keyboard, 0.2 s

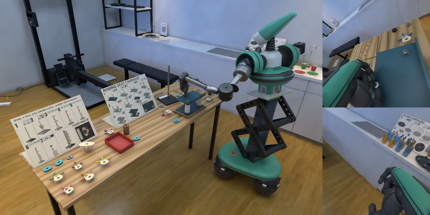R 884 771 2270, -32 94 13, 36 -1 93, 34, tips 16 13 110, 15 80 110, 6 44 74, -10 40 66, -21 39 60. L 206 819 1651, 0 100 -1, -23 -1 -97, 11, tips 18 -29 106, 17 -66 107, 6 -43 73, -10 -40 65, -21 -39 59. Base. Camera 940, 0 49 87, 100 -1 0

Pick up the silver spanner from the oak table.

L> z2 thumb 0 1 0 ring 0 0 1 little 0 0 2
